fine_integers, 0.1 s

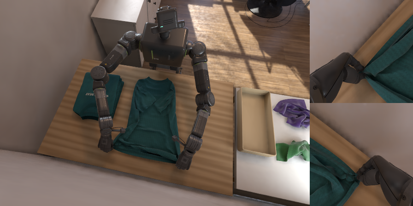R 747 -205 22, 0 0 -100, 100 -1 0, 0, tips 16 41 125, 22 52 126, 4 49 125, -12 47 122, -28 49 109. L 747 235 22, -1 0 -100, -97 24 1, 0, tips 15 -38 125, 22 -50 126, 6 -49 126, -13 -47 122, -28 -49 109. Base. Camera 834 112 1070, -39 -9 -92, -21 98 -1
74712,-20532,2232,22264,22113,32,0,1626,4088,12462,2236,5185,12614,383,4918,12539,-1250,4719,12183,-2806,4876,10924,74732,23461,2189,19292,-24724,-41,0,1476,-3820,12460,2189,-5030,12569,613,-4875,12565,-1279,-4708,12213,-2803,-4925,10935,0,0,0

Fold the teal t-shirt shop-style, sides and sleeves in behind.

74744,-20503,2096,22257,22114,0,0,1826,6488,11262,1936,3885,12014,483,4618,12239,-1350,5319,12283,-2906,5476,11024,74728,23489,2145,19299,-24723,-57,0,1776,-6320,11260,1989,-3830,11969,413,-4575,12165,-1279,-5308,12213,-2903,-5425,11035,2,2,1
